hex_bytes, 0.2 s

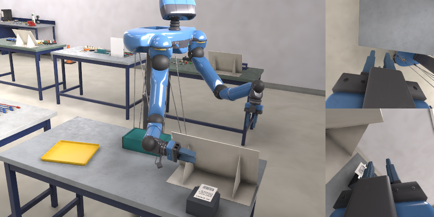R 163 692 1266, 91 8 -40, -10 -90 -42, 34. L 529 682 1651, -10 98 -18, -89 0 46, 27. Base. Camera 894, 1 34 94, 100 -4 0

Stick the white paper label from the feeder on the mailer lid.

7AB758811800800800A297DD7FE8BB800800800B7B800800800
